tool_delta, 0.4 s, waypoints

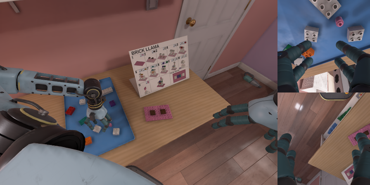R 288 323 119, 0 100 0, -88 0 48, 112, tips 19 -66 131, 19 66 131, -19 66 131, -19 -66 131. L -196 565 232, -7 96 -28, 99 2 -17, 43, tips 18 30 131, 19 -30 131, -19 -29 131, -19 30 131. Base. Camera 643, 0 79 62, 100 0 0

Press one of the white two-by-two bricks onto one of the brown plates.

R500500500500500500500i500500500m500500500 L489463515504494522500t500501500i500500500m500500500 B500500500
